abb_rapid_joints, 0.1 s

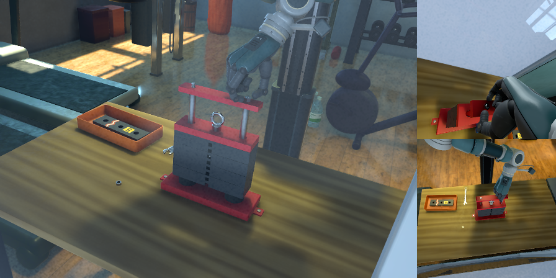R joints 98 13 -119 111 -121 88 -45, 478 15 1076, -1 0 -100, 86 -52 -1, 12, tips 18 28 106, 17 66 108, 7 44 74, -10 40 66, -22 39 60. Torso joints 885. Base. Camera 1184 241 1395, -80 -35 -49, -44 90 7
MoveAbsJ [97.9,13.4,-118.6,111.5,-120.6,87.6,-44.8], vmax, fine, tool0;
g_MoveTo 11.9;
Set_thumb [17.7,27.9,105.9];
Set_index [17.4,65.8,108.0];
Set_middle [6.7,43.8,74.3];
Set_ring [-10.1,39.8,65.6];
Set_little [-21.7,39.1,59.8];
Set_torso [885.1];
Set_base [0.0,0.0,0.0];

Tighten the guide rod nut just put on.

MoveAbsJ [100.8,21.0,-122.8,118.4,-133.9,71.0,-65.6], vmax, fine, tool0;
g_MoveTo 12.4;
Set_thumb [17.8,27.8,105.9];
Set_index [17.4,65.7,108.0];
Set_middle [6.7,43.9,74.1];
Set_ring [-10.1,39.9,65.7];
Set_little [-21.5,39.1,59.8];
Set_base [0.0,-0.1,0.0];
